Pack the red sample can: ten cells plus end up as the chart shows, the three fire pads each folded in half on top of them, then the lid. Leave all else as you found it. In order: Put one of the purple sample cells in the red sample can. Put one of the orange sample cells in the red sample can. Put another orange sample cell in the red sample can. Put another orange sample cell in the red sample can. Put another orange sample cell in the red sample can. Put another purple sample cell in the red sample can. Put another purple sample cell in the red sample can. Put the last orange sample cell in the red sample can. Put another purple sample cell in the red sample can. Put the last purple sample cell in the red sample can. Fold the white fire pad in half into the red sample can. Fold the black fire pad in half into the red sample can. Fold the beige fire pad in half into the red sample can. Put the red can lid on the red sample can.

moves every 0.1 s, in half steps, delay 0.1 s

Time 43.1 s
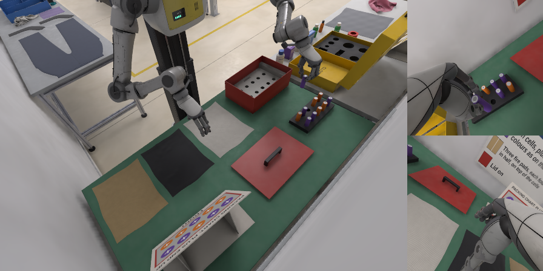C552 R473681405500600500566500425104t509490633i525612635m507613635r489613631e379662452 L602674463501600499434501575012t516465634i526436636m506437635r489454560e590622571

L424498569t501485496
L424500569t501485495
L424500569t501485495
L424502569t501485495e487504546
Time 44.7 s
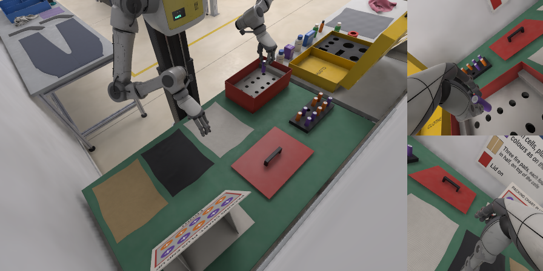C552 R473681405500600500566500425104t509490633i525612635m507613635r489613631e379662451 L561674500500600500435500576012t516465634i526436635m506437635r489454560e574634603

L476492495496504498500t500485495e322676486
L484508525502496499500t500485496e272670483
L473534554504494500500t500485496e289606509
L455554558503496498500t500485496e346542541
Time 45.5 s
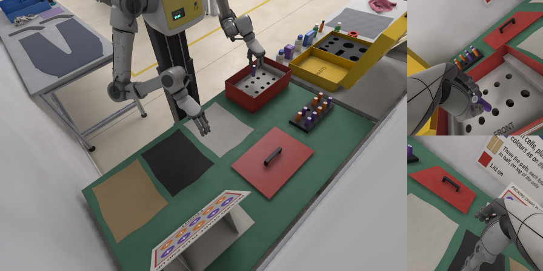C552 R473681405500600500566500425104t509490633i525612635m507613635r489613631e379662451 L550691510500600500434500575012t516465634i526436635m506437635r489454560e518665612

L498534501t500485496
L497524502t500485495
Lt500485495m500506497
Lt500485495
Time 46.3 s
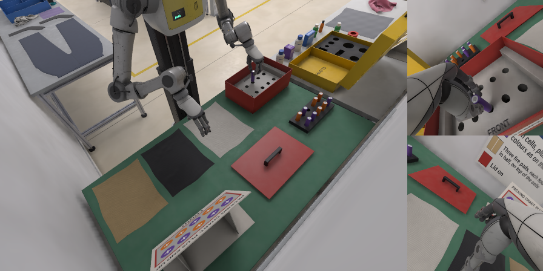C552 R473681405500600500566500425104t509490633i525612635m507613635r489613631e379662451 L550697510500600500434500575012t516465634i526436636m506437635r489454560e515664613

L500502500t499486495
L502504499t499486495
L502506499t499485495
L501508502t499485496
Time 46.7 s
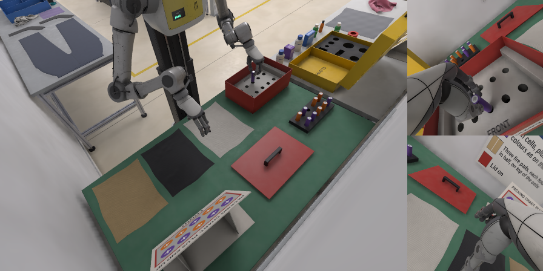C552 R473681405500600500566500425104t509490633i525612635m507613635r489613631e379662451 L550698509500600500434500575012t516465634i526436635m506437635r489454560e515664613

L499508503t499485496
L498508501t499485496
L498508501t499485496
L498508501t499485495
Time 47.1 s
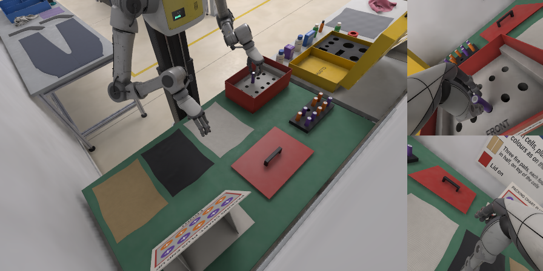C552 R473681405500600500566500425104t509490633i525612635m507613635r489613631e379662451 L551700509500600500434500575012t516465634i526436635m506437635r489454560e515664613

L499508503t499485495
L499508503t499485495
L499506503t499485495
Lt499485496
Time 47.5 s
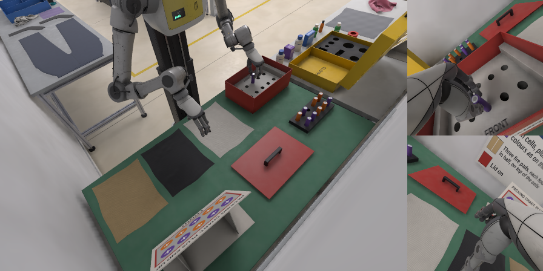C552 R473681405500600500566500425104t509490633i525612635m507613635r489613631e379662451 L551702509500600500434500575012t516465634i526436636m506437635r489454560e514664613

Lt499486496
L498498501t499486495
Lt499485495
L498502501t499485495
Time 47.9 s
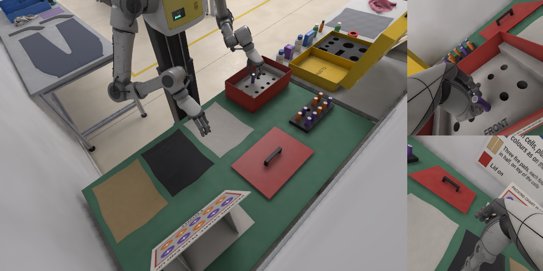C552 R473681405500600500566500425104t509490633i525612635m507613635r489613631e379662451 L551702509500600500434500575012t516465634i526436635m506437635r489454560e514664613

L498508501t499485496
L499514503t499485496
L499516503t499485496
L499516503t499485495
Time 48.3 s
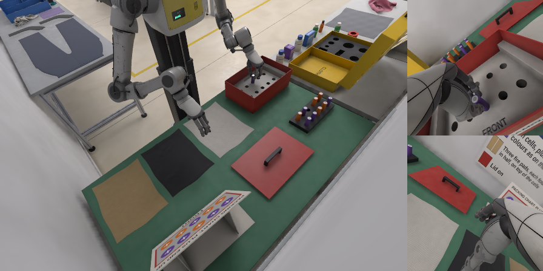C552 R473681405500600500566500425104t509490633i525612635m507613635r489613631e379662451 L550705509500600500434500575012t516465634i526436635m506437635r489454560e513665613

L498516501t499485495
L498514501t499485495
L499510503t499486495
L499508503t499486495
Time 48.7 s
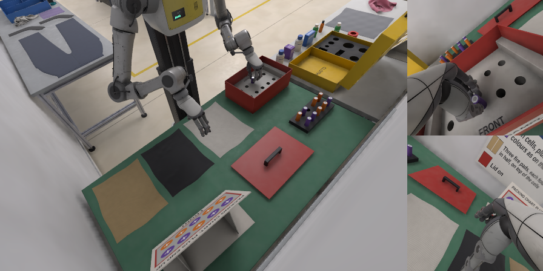C552 R473681405500600500566500425104t509490633i525612635m507613635r489613631e379662451 L550708509500600500434500575012t516465634i526436636m506437635r489454560e512665613

L498506501t499485496
L498504501t498485496
Lt498485496
Lt498485496
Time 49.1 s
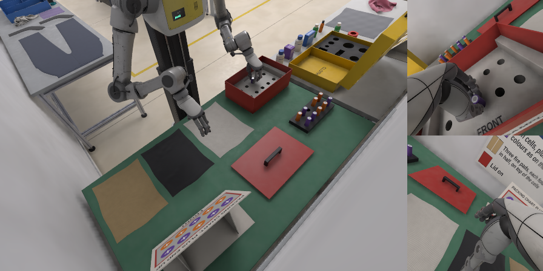C552 R473681405500600500566500425104t509490633i525612635m507613635r489613631e379662451 L550709509500600500434500575012t516465634i526436635m506437635r489454560e511665613

Lt498485496
Lt498486496
Lt499493498i500504499m500503499
Lt500500499i500499500m500499500
Lt500501500
Lm500499500
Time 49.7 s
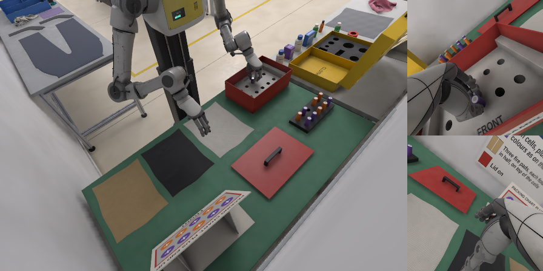C552 R473681405500600500566500425104t509490633i525612635m507613635r489613631e379662451 L550709509500600500434500575015t516467634i526435636m506436635r489454560e512665613

Lt500501500i500499500m500499500
Lt500501500i500498500m500498500
Lt499505500i500494500m500494500r500501501
Lt499507500i500491500m500490500r500502505
Lt499507500i500492500m500490500r500503507
Lt499503500r500502507
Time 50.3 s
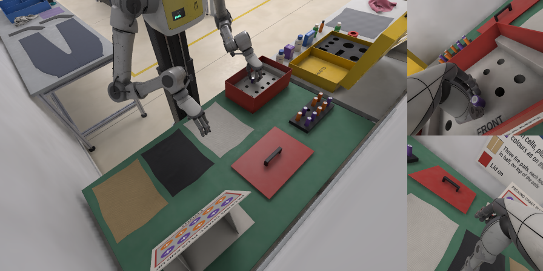C552 R473681405500600500566500425104t509490633i525612635m507613635r489613631e379662451 L550709509500600500434500575029t515473634i526427636m506428635r489455563e511665613

Lr500501506
Lr500500504
hold
hold
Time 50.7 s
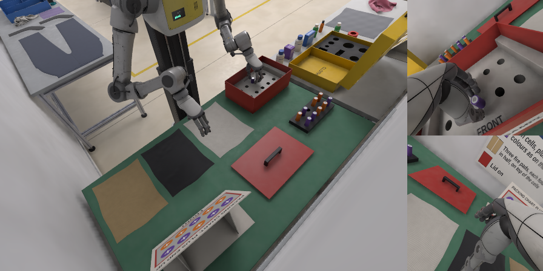C552 R473681405500600500566500425104t509490633i525612635m507613635r489613631e379662451 L550709509500600500434500575035t514475634i526424636m506424635r489457570e511665613

L499488503
L499476503
L500460500e518498499
L502446499e525500495
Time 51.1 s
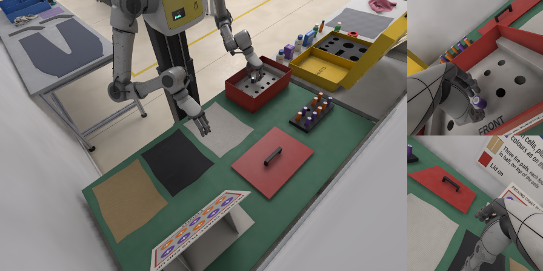C552 R473681405500600500566500425104t509490633i525612635m507613635r489613631e379662451 L550706510500600500434500575035t514475634i526424636m506424635r489457571e513664613

L509430495e533502486
L520420486
L540426473
L560444459
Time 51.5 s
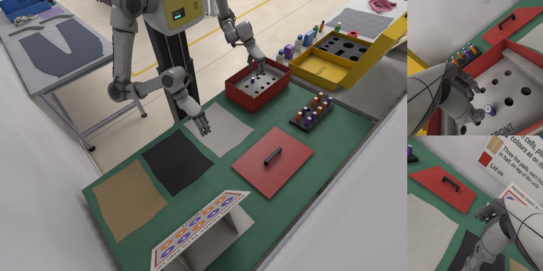C552 R473681405500600500566500425104t509490633i525612635m507613635r489613631e379662451 L553691507500600500434500575035t514475634i526424636m506424635r489457571e522665608

L574466451
L580482446
L581492445
L580496446
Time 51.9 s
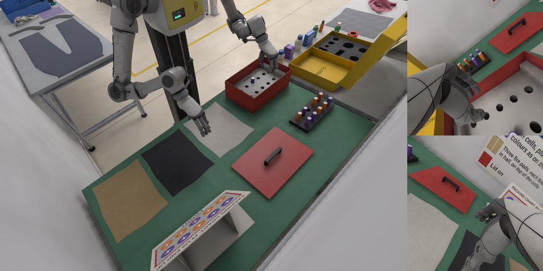C552 R473681405500600500566500425104t509490633i525612635m507613635r489613631e379662451 L569685496499600500434499576035t514475634i526424636m506424635r489457571e538666594

L581498445
L582498446
L582498446
L582498446e555478443
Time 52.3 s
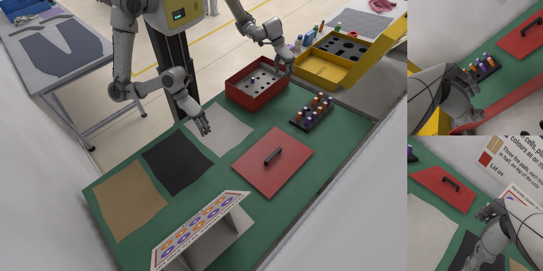C552 R473681405500600500566500425104t509490633i525612635m507613635r489613631e379662451 L585685486499600501435499576035t514475634i526424636m506424635r489457571e547664585

L581498445
L581498445
L581498445
L580500446
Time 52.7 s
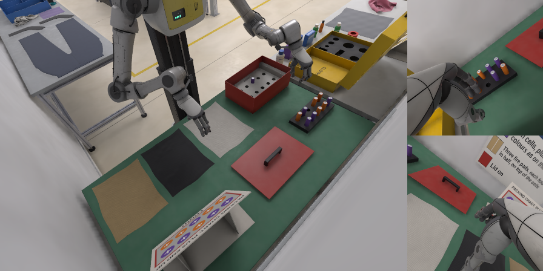C552 R473681405500600500566500425104t509490633i525612635m507613635r489613631e379662451 L605685472499600501435499576035t514475634i526424636m506424635r489457571e560657569

L578510447
L574526451
L559552462
L538570474
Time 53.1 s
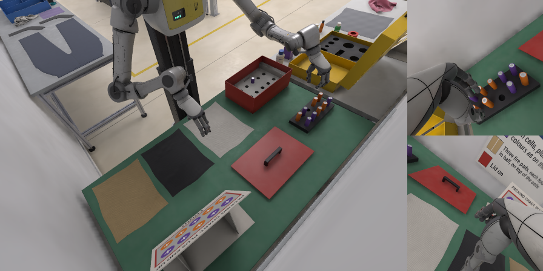C552 R473681405500600500566500425104t509490633i525612635m507613635r489613631e379662452 L620688462499600501435499576035t514475634i526424636m506424635r489457571e565653558

L518574487
L503566498
L498554505
L498540504
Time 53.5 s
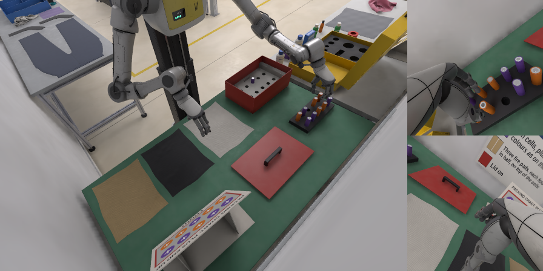C552 R473681405500600500566500425104t509490633i525612635m507613635r489613631e379662452 L625702457499600500434499576035t514475634i526424636m506424635r489457571e564653552

L497530502
L497522502
L499514503
hold
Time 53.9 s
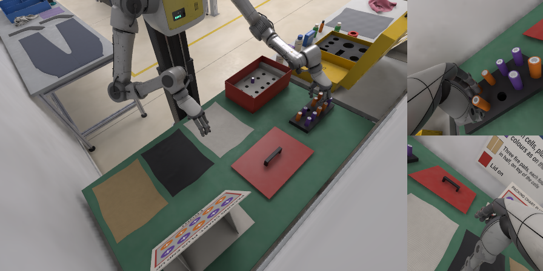C552 R473681405500600500566500425104t509490633i525612635m507613635r489613631e379662452 L625709458499600500434500575034t514475634i526424636m506424635r489457571e562655551

L498498501
hold
Lt500497500i500502500m500502500
Lt501494500i500506500m500505500
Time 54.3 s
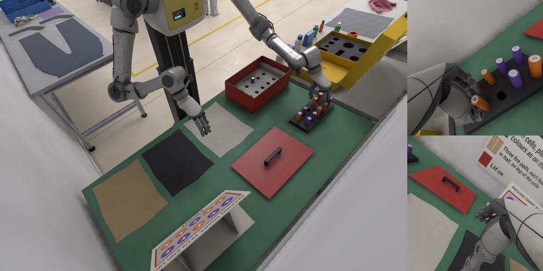C552 R473681405500600500566500425104t509490633i525612635m507613635r489613631e379662452 L625710458500600500434500575034t514475634i526424636m506424635r489457571e562655551

Lt501494500
Lt501495500i500506500m500505500
Lt501495500i500506500m500505500
Lt501496500i500506500m500505500
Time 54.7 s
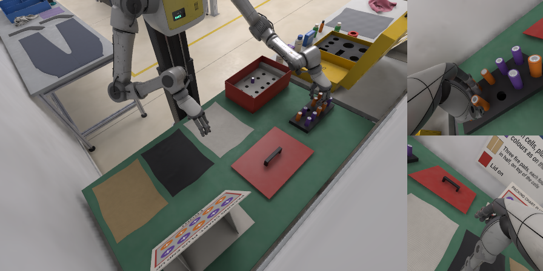C552 R473681405500600500566500425104t509490633i525612635m507613635r489613631e379662452 L625710458500600500434500575021t515468634i526431636m506430635r489457571e562655551

Lt501495500i500506500m500505500
Lt500500499i500501500m500505500
Lm500505500
Lt500498499i499503499m500500499
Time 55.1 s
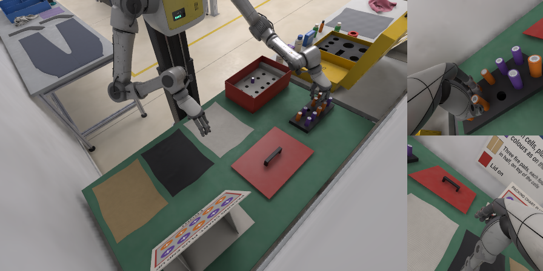C552 R473681405500600500566500425104t509490633i525612635m507613635r489613631e379662452 L625710458500600500434500575015t516467635i526435636m506436636r489457571e562655551

Lt501491499i499506499m500501499
Lt501486497i499507498m500503498r500500497
Lt501487497i499507498
Lt501489497m500504498r500500497
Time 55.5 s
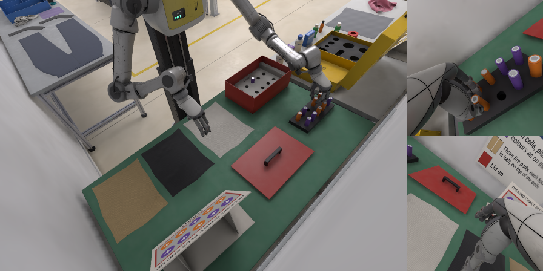C552 R473681405500600500566500425104t509490633i525612635m507613635r489613631e379662452 L625710458500600500434500575013t516465634i526435636m506436635r489457569e562655551

Lt501489497i498508497r500500497
Lt501489497r500500497
Lt501488497r500500497
L499496503t501487497r500499497
